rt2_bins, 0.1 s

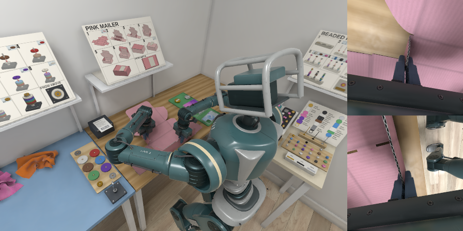R 351 -12 847, -1 2 -100, -100 -7 1, 3. L 500 148 857, 6 1 -100, 7 -100 0, 5. Base. Camera -138 529 1663, 55 -52 -65, -65 -76 5

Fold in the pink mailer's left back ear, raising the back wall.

0 128 128 128 128 128 128 255 128 128 128 128 128 128 218 128 128 128
